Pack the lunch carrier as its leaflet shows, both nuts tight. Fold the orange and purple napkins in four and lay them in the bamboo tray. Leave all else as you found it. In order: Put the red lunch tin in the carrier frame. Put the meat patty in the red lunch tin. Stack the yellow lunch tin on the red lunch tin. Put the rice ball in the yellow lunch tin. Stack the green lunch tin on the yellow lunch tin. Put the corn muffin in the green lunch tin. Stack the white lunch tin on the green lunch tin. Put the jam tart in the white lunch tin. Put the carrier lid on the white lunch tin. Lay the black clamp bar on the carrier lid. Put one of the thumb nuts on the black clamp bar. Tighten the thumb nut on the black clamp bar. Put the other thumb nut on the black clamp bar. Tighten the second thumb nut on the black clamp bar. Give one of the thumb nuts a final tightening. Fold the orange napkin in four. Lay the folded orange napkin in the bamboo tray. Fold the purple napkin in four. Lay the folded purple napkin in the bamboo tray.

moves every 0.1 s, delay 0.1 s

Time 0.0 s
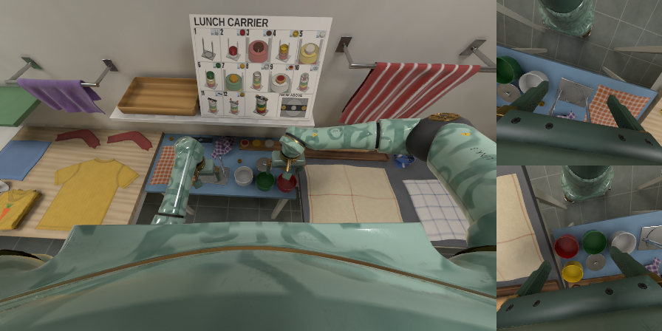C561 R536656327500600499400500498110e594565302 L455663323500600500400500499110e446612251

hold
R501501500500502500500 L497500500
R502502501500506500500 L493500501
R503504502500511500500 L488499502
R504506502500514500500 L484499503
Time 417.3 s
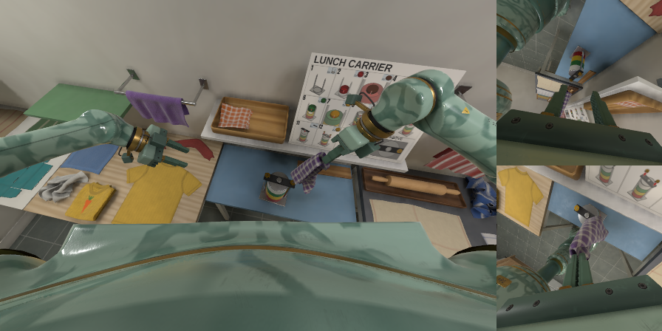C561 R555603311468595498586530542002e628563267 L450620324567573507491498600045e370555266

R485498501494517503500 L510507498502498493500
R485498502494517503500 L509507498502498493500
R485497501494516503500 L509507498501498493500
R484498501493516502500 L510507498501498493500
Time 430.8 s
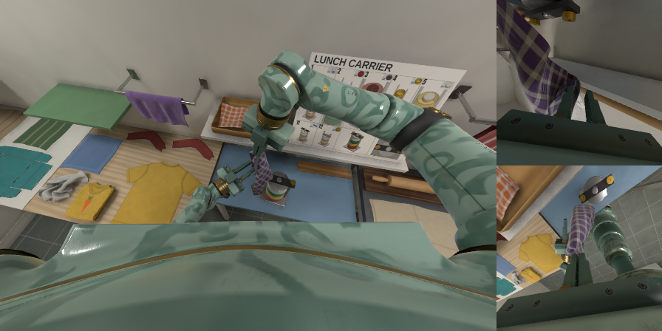C561 R507601315483599497582512444002e585565306 L506643330579500561439485578022e435613236

L503500501
L503500501
L502500501
L502499501
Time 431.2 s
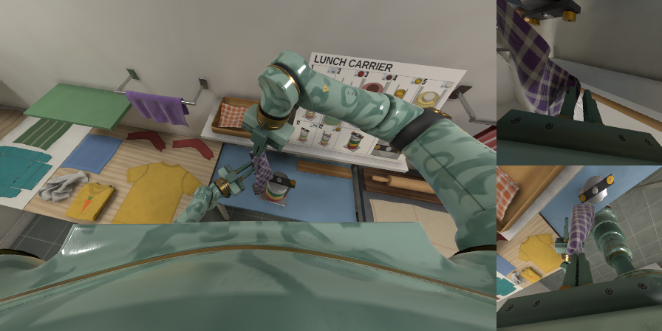C561 R507601315483599497582512444002e585565306 L507644330579500561439485578015e436613237

L502499501500500500497
hold
L500500500
hold
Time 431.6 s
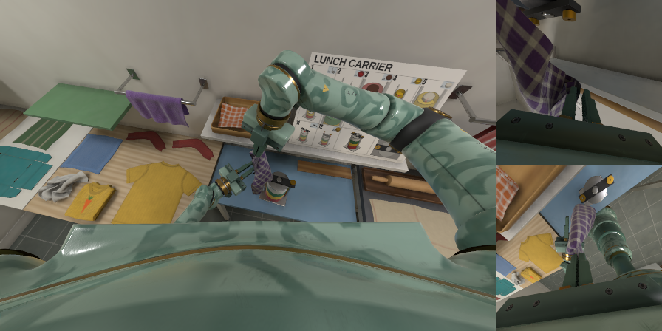C561 R507601315483599497582512444002e585565306 L508644331579500561439485578012e436613237

hold
hold
hold
hold
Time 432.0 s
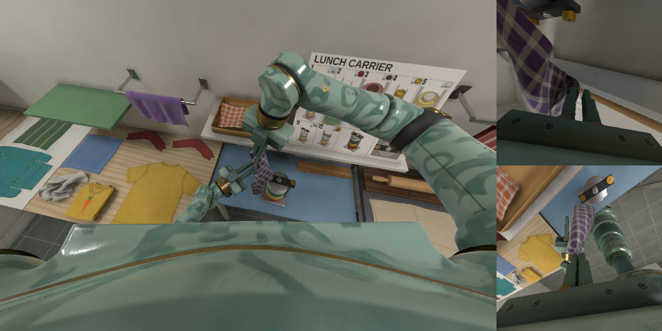C561 R507601315483599497582512444002e585565306 L508644331579500561439485578012e436613237

hold
hold
L500500500500500500496
hold
L500499500500500500497
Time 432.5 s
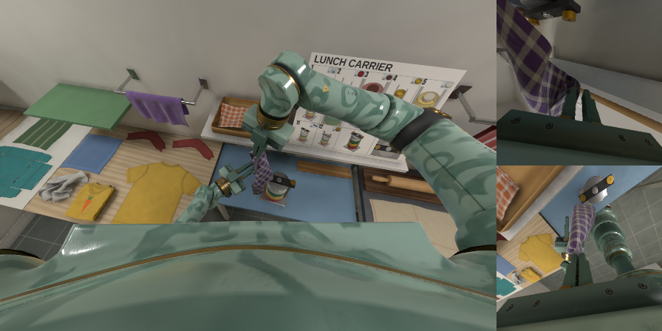C561 R507601315483599497582512444002e585565306 L508644331579500561439485578012e436613237

hold
hold
hold
L500500499500500500497
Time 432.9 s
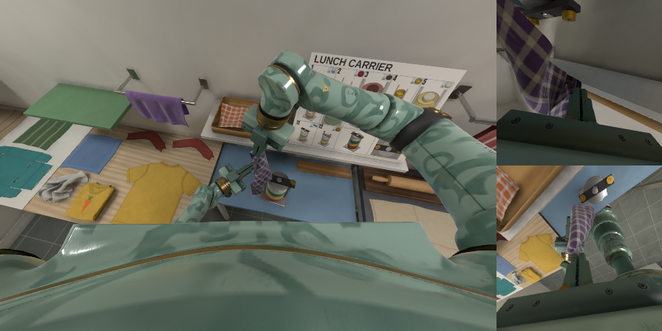C561 R507601315483599497582512444002e585565306 L508644331579500561439485578002e436613237

hold
hold
hold
R500500499500498500500 L497499500500501501500
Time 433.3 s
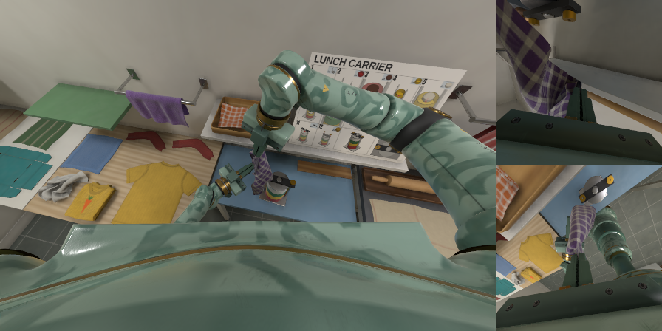C561 R507601315483599497582512444002e585565306 L508644331579500561439485578002e436613237

R499501499500495500500 L494499501499503503500
R498502500501492499500 L489499502497505505500e469496513
R498502500502489499500 L484499502495507507500e458492519
R497503500502487499500 L481497502494508508500
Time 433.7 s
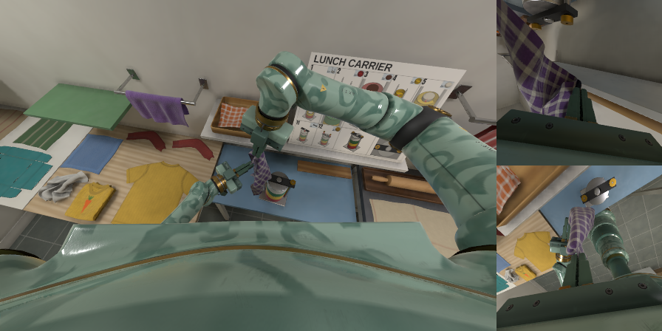C561 R506601315484599496587512452002e584564306 L504643331582507557444484582002e429612240

R497503500501486499500 L481496502494509509500
R498502500501487499500 L482496501494510509500
R499503499502487499500 L482496501494510509500
R498503499502486499500 L482496500494509508500
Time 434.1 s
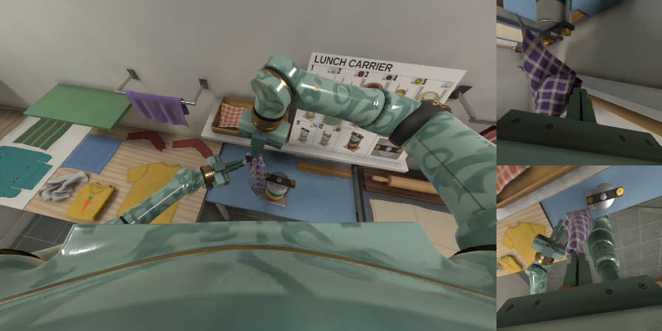C561 R506603315487599495595511472002e583562308 L495642332587523545458486589002e410605251

R498503499502486499500 L482495500494509508500
R498503500502487499500 L483494500494509509500
R498503500501487499500 L483494500494509509500
R498502500501487499500 L483493500494509509500
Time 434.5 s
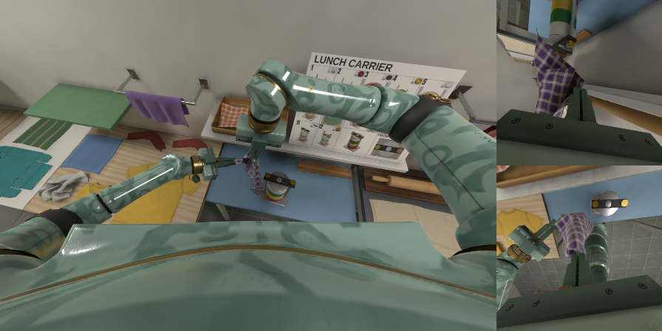C561 R505605315490599496599510493002e582560309 L487640333587538530471490595002e397595262

R498502499502487499500 L484493500495509509500e485475521
R498503499502486499500 L484492499495508509500
R498503499502486499500 L484491499495508509500
R498503499501487499500 L485491499496508509500
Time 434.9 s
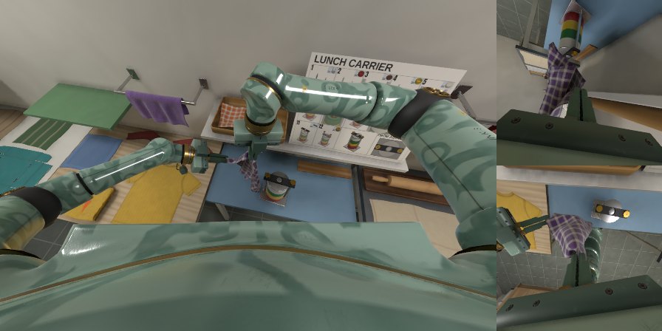C561 R504606315492600496599508514002e580558310 L480636333584551516484494599002e390584271

R498503500501487499500 L486491498496507509500
R498502500502487499500 L486491498496506509500
R498502499502487499500 L486490498497506509500
R498503499502486499500 L486490498498506510500
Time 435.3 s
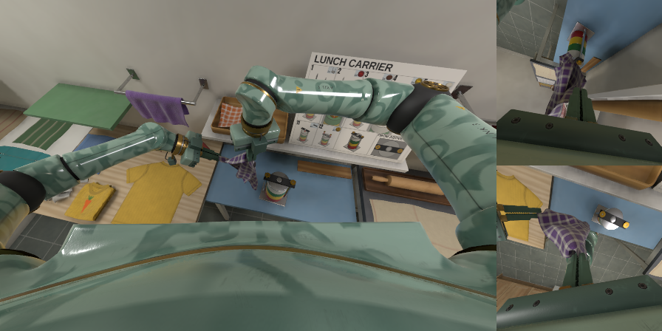C561 R503607315495600497594506534002e578556311 L473632332577563505495499600002e387576276

R498503499502486499500 L487490497499505510500
R498503499501487499500 L488489497499504510500
R498503500501487499500 L488489497499504510500
R499503500502487499500 L488489497500504510500
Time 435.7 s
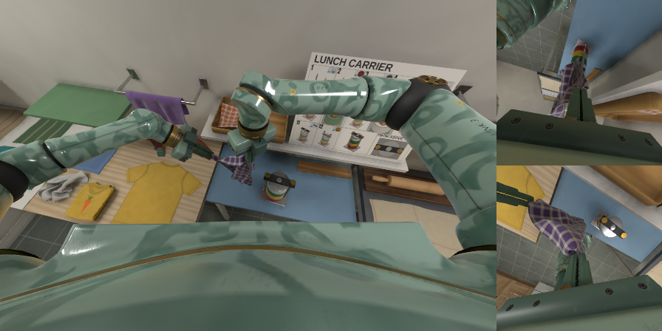C561 R502609314496600498586504551002e576554312 L468628332568573499501500600002e384569279

R498502500502487499500 L488489497501504510500
R498502499502486499500 L489488497501504510500
R498503499502486499500 L490488496501503510500
R498503499501487499500 L491487495502503510500
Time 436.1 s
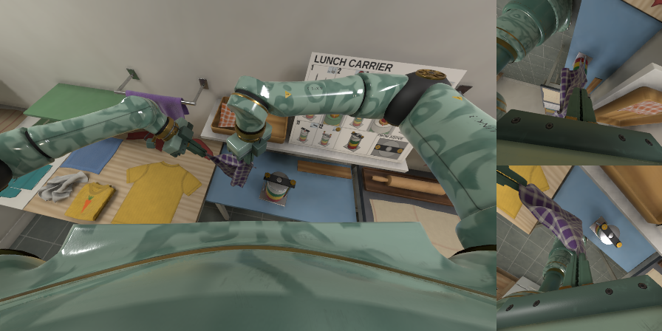C561 R501610314498600500572501570002e574552313 L462623330554584496507500600002e382562281

R498503499501487499500 L491487495502503510500
R498503500502486499500 L491487495502503510500
R498503500502486499500e498501500 L492486495502503510500
R498502499502487499500 L492486495502503510500
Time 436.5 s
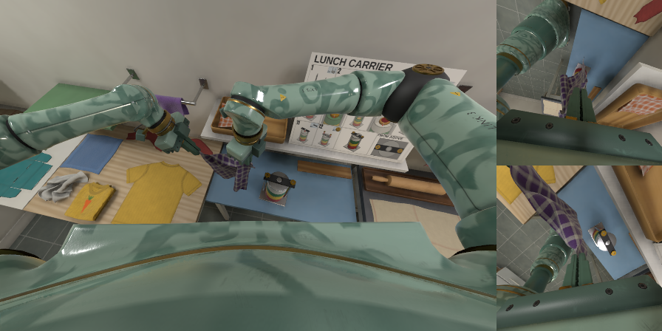C561 R500612315500600503556498583002e572550314 L458617328541591497511498599002e381557282

R498503499502487499500 L493486495502502510500
R498503500502487499500 L494486494502502510500
R498503499501487499500 L495486494502503510500
R498502499501487499500 L496485494502503510500
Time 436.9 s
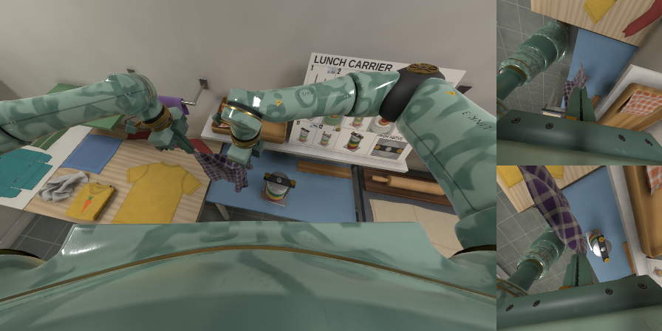C561 R499614314501600505538495592002e571550314 L455611326526596499515497599002e381552284

R499502500501488499500 L496486494502503509500
R499502500501491500500 L498490495501502507500
R499501499501494500500 L499494497500501504500
L499497498500501502500
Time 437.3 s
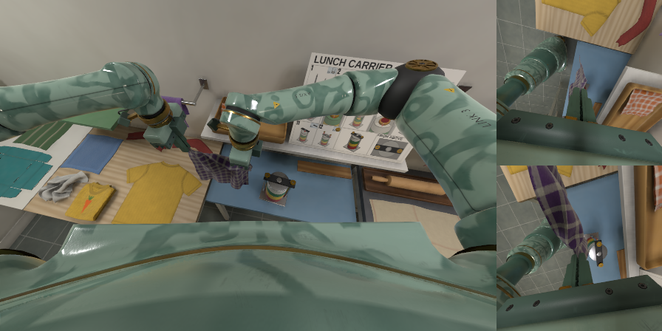C561 R498615314501600506523494597002e570549314 L453606324515599501519496598002e382547287

hold
hold
hold
hold
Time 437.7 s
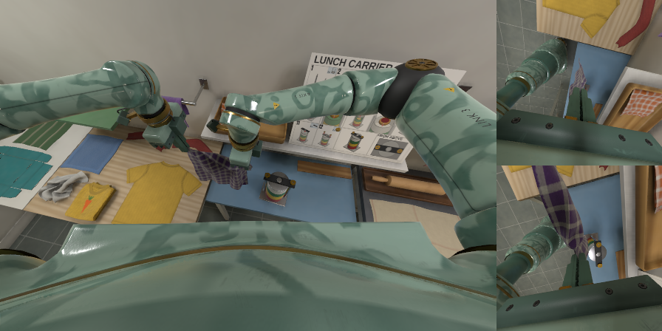C561 R498615314501600507521493598002e569548314 L453605324514599501519497598002e382546288

hold
hold
hold
hold
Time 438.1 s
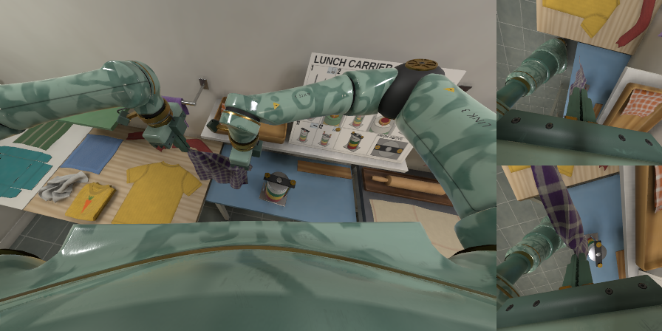C561 R498615314501600507521493597002e569548314 L453605324514599501519497598002e382546287

hold
hold
hold
hold
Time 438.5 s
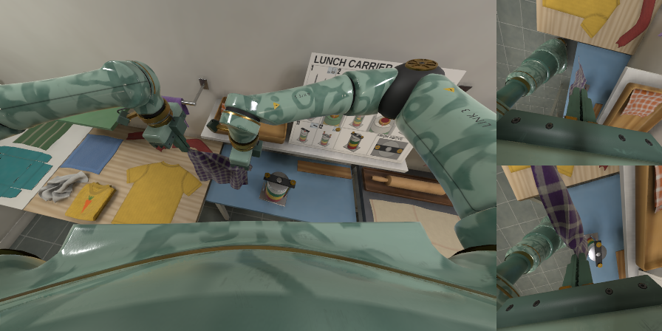C561 R498615314501600507521493597002e569548314 L453605324514599501519497598002e382546287

hold
hold
hold
hold
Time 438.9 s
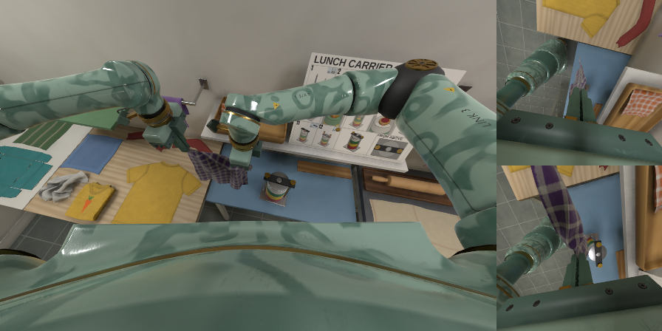C561 R498615314501600507521493597002e569548314 L453605324514599501519497598002e382546288

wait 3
R501500500 L500499500
L500498501500500501500
R502500501 L499497502501500502500
R503500502 L498497502501500503500
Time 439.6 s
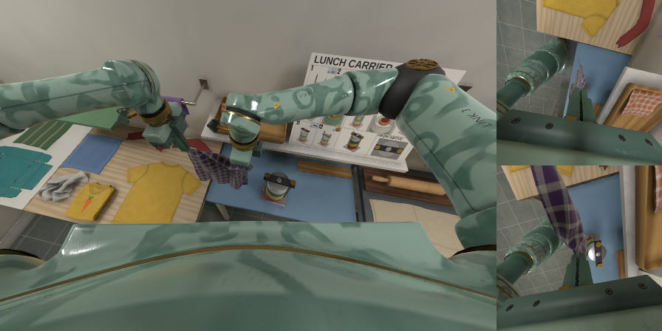C561 R499615314501600507521493597002e570548314 L453605324513599501519497598002e383546288

R503499501 L498496502501500503500
R503499501 L499496502501500503500
R502500501 L499497501500500503500
R502500501 L499498501500500502500
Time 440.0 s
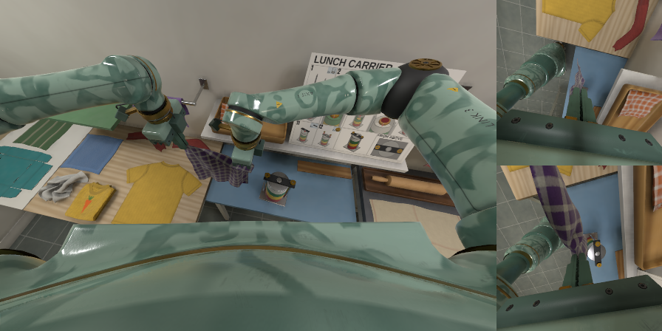C561 R500615315501600507521493597002e571548314 L452604325509600502519496598002e383545289

hold
hold
hold
hold
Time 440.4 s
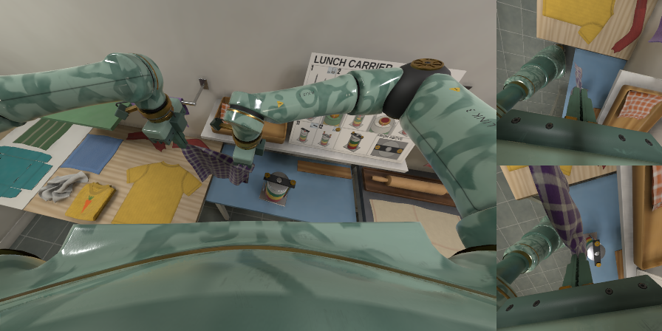C561 R500615316501600507521493597002e571548314 L452603325507600502519496598002e384544290

R500501499 L500501499
R500504499e498501501 L500504499e500502500
R500509499e498503502 L500509500e500507500
R500513500e498508502 L500513500e500514500
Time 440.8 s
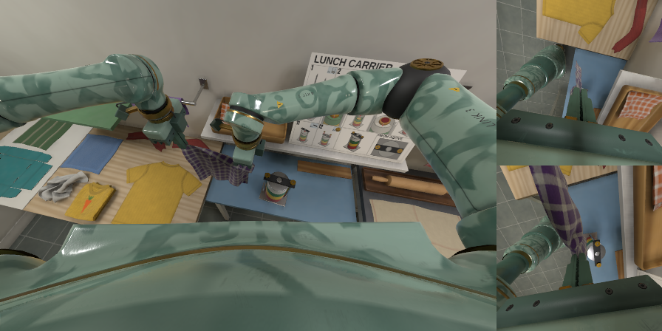C561 R500615315501600507521493597002e571548314 L452604325507600502519496598002e384544290

R500517500e499513501 L500517500e500518500
R500521500e498516501 L500521499e500520500
R500525500e498518501 L500525499e500523500
R500522499e498518501 L500523499e500522500
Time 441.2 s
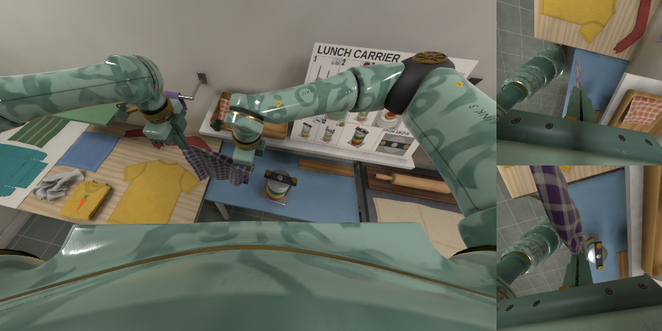C561 R500616315501600507521493597002e571546314 L452604325507600502519496598002e384544290

R500518499e499517501 L500519500e500519500
R500517500e499516501 L500516500e500518501
R500520500e499518501 L500519500e500520501
R500520499e499518501 L500520500e500520501
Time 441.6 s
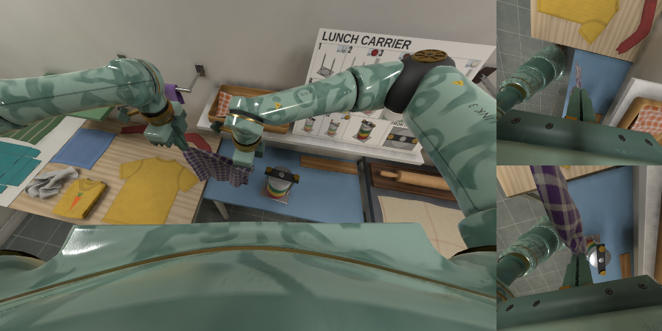C561 R500617315501600507521493597002e570545315 L452605325507600502519496598002e384545289

R500518499e499516501 L500518499e500519501
R500517500e499516502 L500517499e500518501
R501519500e499518502 L500519499e500520501
R501521500e499520502 L500521500e500522501
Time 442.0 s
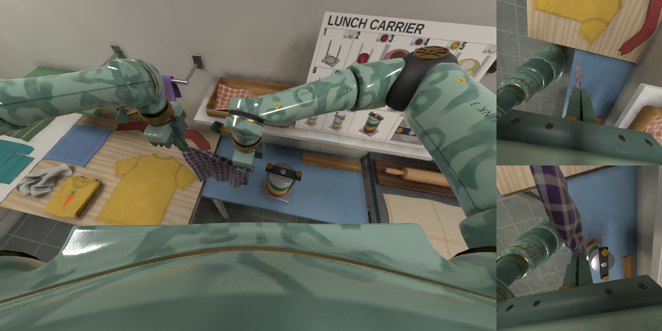C561 R500617314501600507521493597002e570545315 L452605324507600502519496598002e384546289

R500521500e499520502 L500522500e500522501
R500520499e499519502 L500520500e500521501
R500520499e499518502 L500519499e500520501
R500519500e499517502 L500518499e500519502
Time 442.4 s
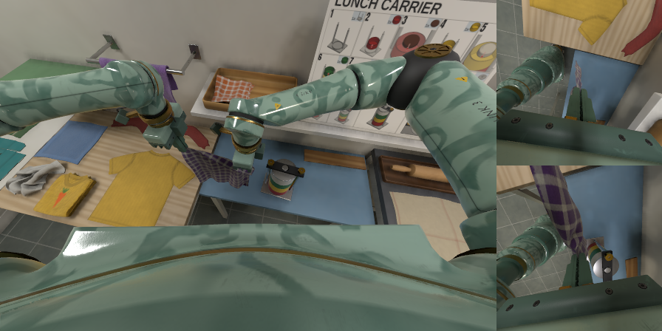C561 R500617313501600507521493597002e570543314 L452605323507600502519496598002e384545289

R500519500e499518503 L500519500e500520502
R500520500e499520503 L500521500e500522502
R500521500e499520503 L500522499e499522502
R501522499e499520503 L500521499e499522502
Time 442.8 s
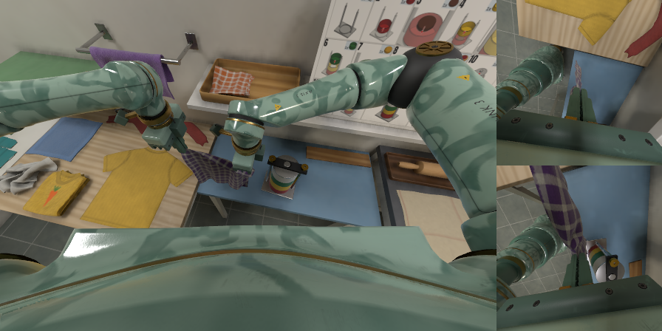C561 R500616312501600507521493597002e569542314 L452605322507600502519496598002e383545288

R501521499e499520503 L500521500e500522502
R500518500e499518503 L501518500e500520502
R500517500e499516503 L501517500e499518502
R500517499e499515504 L500517499e499518502
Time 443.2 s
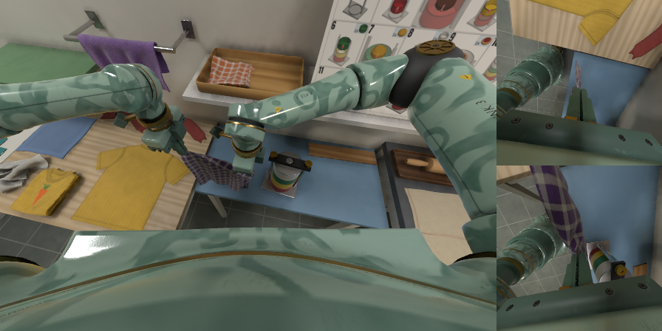C561 R500617311501600507521493597002e569542314 L452605320507600502519496598002e383545287

R500514499e499514504 L500514499e498517503
R500509499e499510503 L500508500e499512502
L500504500e500506501
L500501499
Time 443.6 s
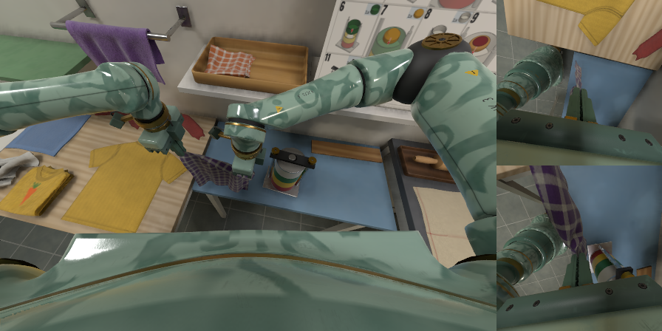C561 R500615309501600507521493597002e569540314 L452603318507600502519496598002e382544286

hold
R500501500
hold
hold
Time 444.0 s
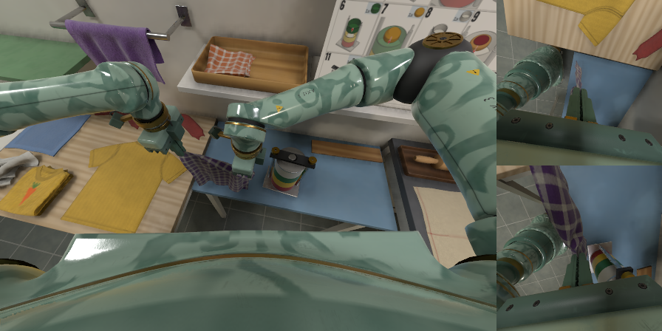C561 R500614309501600507521493597002e569539314 L452603318507600502519496598002e382544286

hold
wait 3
R500502500 L501502500501500500500
R501504501501500499500 L501504501
R501506503 L501506503502500500500
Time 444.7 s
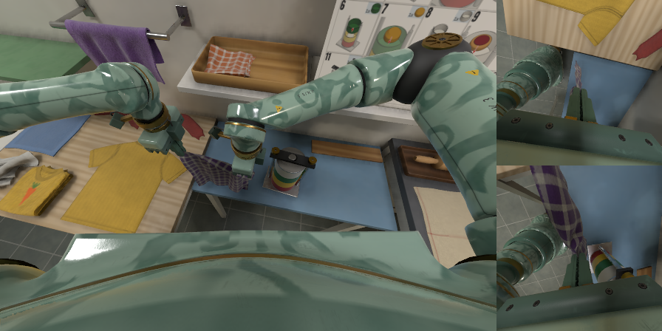C561 R500615309501600507521493597002e569540314 L452603319507600503519496598002e382544286

R500508504502500499500 L501507504502500499500
R501509505502499498500 L501508504502500499500
R501509506502499498500 L501509505503500499500
R501509507502500498500 L501510508504500499500
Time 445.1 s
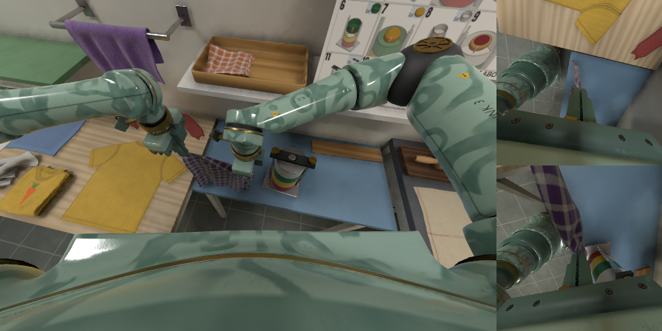C561 R501618310503600509521490597002e567541314 L452607320508600505519493598002e382547286

R502510509503501497500 L502510510504500499500
R502511511503500497500 L502510510503501499500
R502510511502500497500 L502510511503501498500
R502510510502500497500 L502510511503500498500
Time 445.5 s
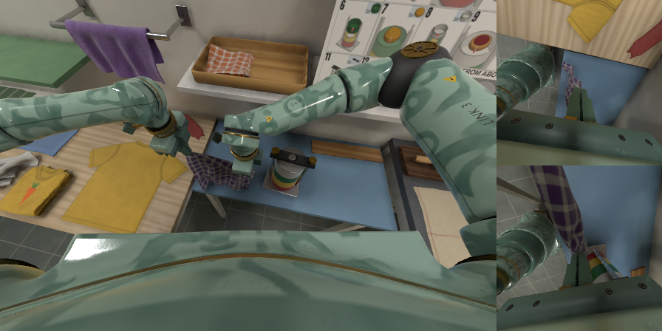C561 R501623315507599513520486597002e564542314 L453611324509599510520488597002e383550286

R502510510502500496500 L502510511504500499500
R502510511502500496500 L502510511504500499500
R502510511503500497500 L502510511504500499500
R502510511503500497500 L503510510503500498500
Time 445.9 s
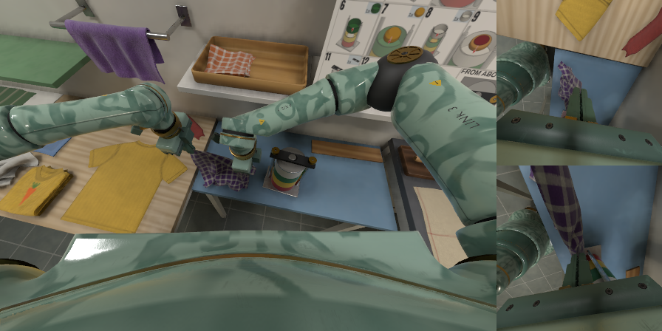C561 R502628320513598515520482596002e561544314 L454616329511598515519483597002e384553286

R502509511503500497500 L502509510503501498500
R502509511502500497500 L502510511504501499500
R502510510502500497500 L502510511504500499500
R502510510502500497500 L502510511503500499500
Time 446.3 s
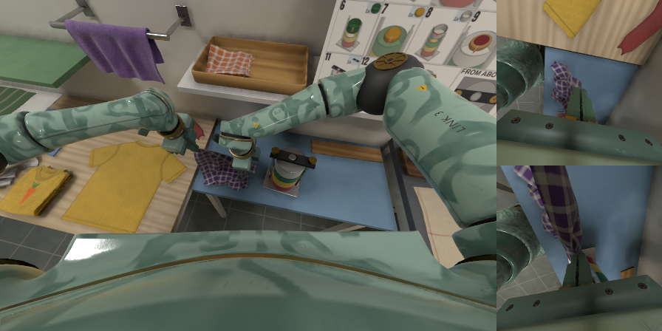C561 R503632325517597519519478596002e558545313 L455621334514597520520478595002e386557286

R502509511502500498500 L502509511503500499500
R502509511502500499500 L502509511
R502510511502500499500 L502510511502500500500
R503510511502500499500 L503509511503500499500
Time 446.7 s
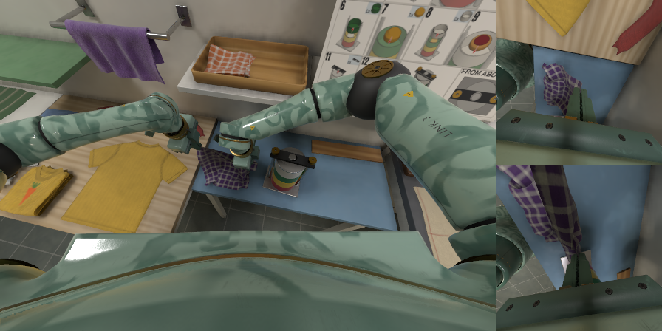C561 R504637330521595521518475595002e555548313 L456625339515596523520474595002e388560287

R503509511502500499500 L502509511503500499500
R502509511502500498500 L502509511503499500500
R501509511502500498500 L502509511503500500500
R502509511502500499500 L502509511502500499500
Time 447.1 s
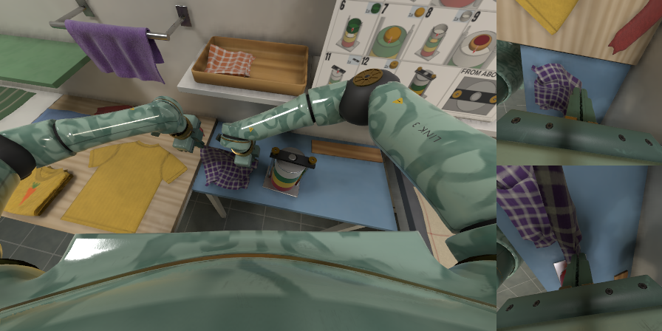C561 R505641335523594524518472594002e553551312 L457630345515595527519470594002e390563288

R503509511502500499500 L502509511502500499500
R502510511 L503509510503500500500
R502509511501500499500 L502509510
R502507509502500499500 L502507509502500500500
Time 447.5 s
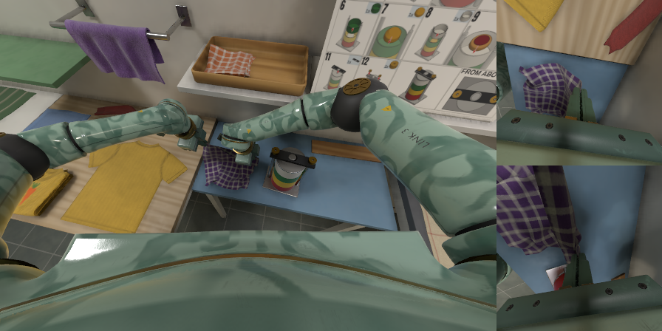C561 R506646340524593526517470594002e551554311 L458634350516594530519467593002e393565289

R501505505 L502505506
R500502502
L500500500
R500499500500500499500
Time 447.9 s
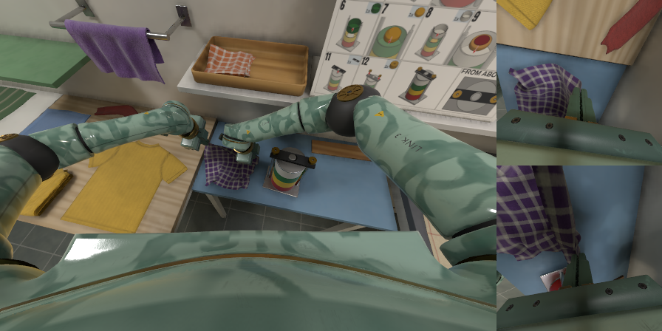C561 R506648343525593527517468593002e550556310 L458637353516593532519466592002e395567290

hold
hold
hold
hold
R499495495500500501500 L499495495
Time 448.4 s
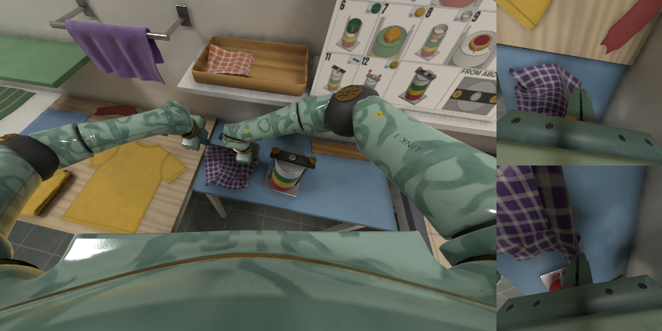C561 R506648343526593527517468593002e549556310 L458637353516593532519466592002e395567290

R498490490499500502500 L498490490499500500500
R497485484497500503500 L497484484497500501500
R497481480496500503500 L497480480496500501500
R497479480497500503500 L497479479495500501500
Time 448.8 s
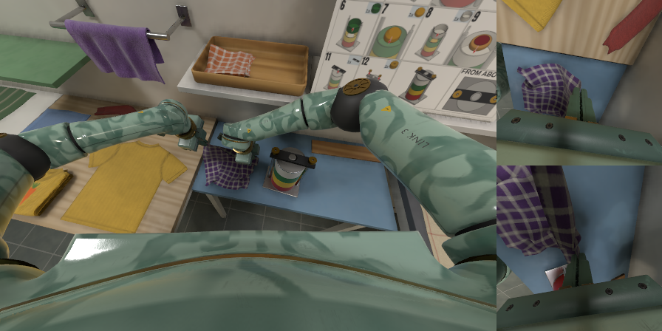C561 R505644339523594525517470594002e552553312 L457633349515594530519467593002e392565289

R496479480497500503500 L497480479495500501500
R496480479496500503500 L496479479496500501500
R496480479496501503500 L496479479496500501500
R496479480496500504500 L497478479495500501500
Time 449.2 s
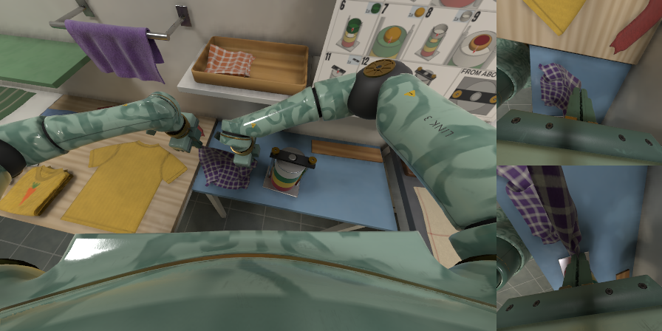C561 R504635330519596521519476595002e556547313 L456624339514596524519473595002e388559287

R497478480497500505500 L497478480494500502500
R497478480497500505500 L497478480494500502500
R497478481496500505500 L497477481494500502500
R496478481496499505500 L497477481494499502500
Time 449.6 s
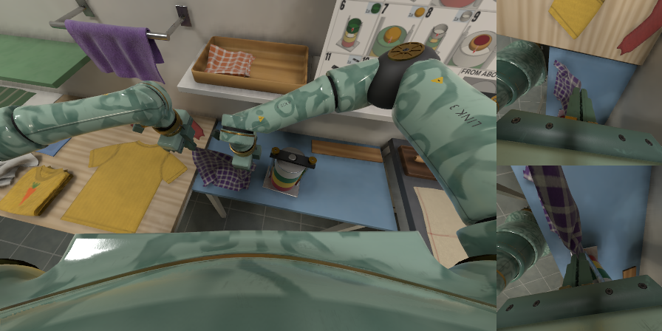C561 R502625321512598516520482596002e561542314 L454614331512598517519481596002e384553286

R497478481497500505500 L497478480494499502500
R497480479497500505500 L496480479494500503500
R496483478496500505500 L496482478494500502500
R496488478496500503500 L497488478495500501500
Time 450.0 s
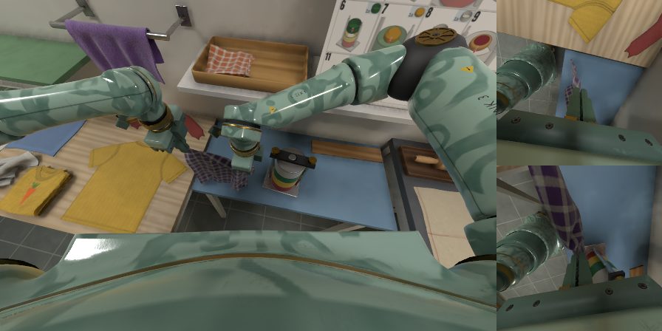C561 R500616312504599511521488597002e566538314 L453604322509599509519490598002e382546286

R497494479496500501500 L497493479496500501500
R496498480496499501500 L497497480497500501500
R496501480496500501500 L497501480497500500500
R497505481496500500500 L497506481497500500500
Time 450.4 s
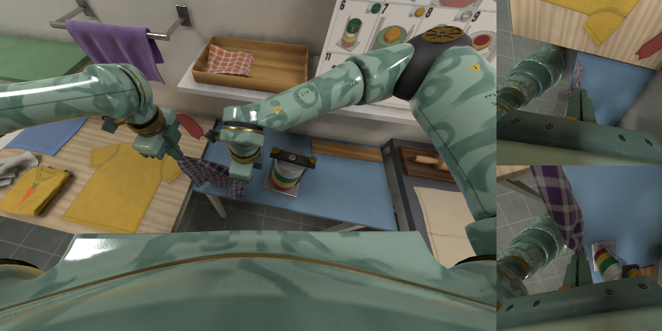C561 R499613304501600506521494598002e567538314 L452601314508600503519495598002e380543284

R498511483496500500500 L497510483
R498517489498500499500 L498516489498500500500
R499520495 L500520494
R500521498501500499500 L500521498
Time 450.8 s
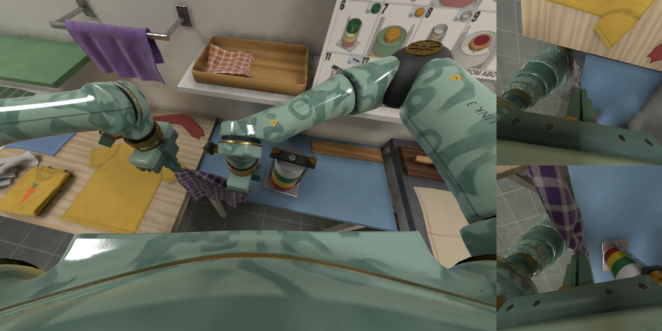C561 R498617296501600500521499598002e564542314 L450606306507600499519499598002e378546281

R500521499 L500521499
R500521499501500499500 L500521499
R500522499 L500521499
R500522500500500499500 L501521500501500500500
